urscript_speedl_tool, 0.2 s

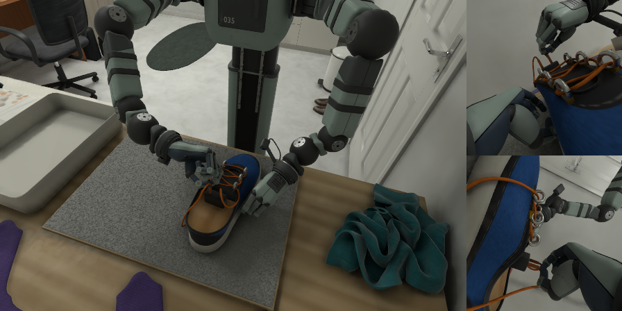R -33 442 343, 35 40 -84, 93 -27 25, 0, tips 11 38 90, 16 42 91, 6 38 53, -9 36 47. L 44 546 365, -55 81 -17, 38 43 82, 7, tips 15 -26 91, 15 -53 92, 6 -36 62, -8 -34 55. Base. Camera 582, 2 71 71, 100 -3 0

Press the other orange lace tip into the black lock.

speedl(in_tool([0.000, 0.000, 0.000, 0.00, 0.00, 0.00]), a=5) # right
rq_move(255) # right
set_thumb([-0.003, -0.010, 0.015]) # right
set_index([-0.005, 0.004, 0.014]) # right
set_middle([0.000, 0.000, 0.000]) # right
set_ring([0.000, 0.000, 0.000]) # right
speedl(in_tool([0.000, 0.000, 0.000, 0.00, 0.00, 0.00]), a=5) # left
rq_move(233) # left
set_thumb([0.000, 0.000, 0.000]) # left
set_index([0.000, 0.000, 0.000]) # left
set_middle([0.000, 0.000, 0.000]) # left
set_ring([0.000, 0.000, 0.000]) # left
set_base([0.000, 0.000, 0.00])
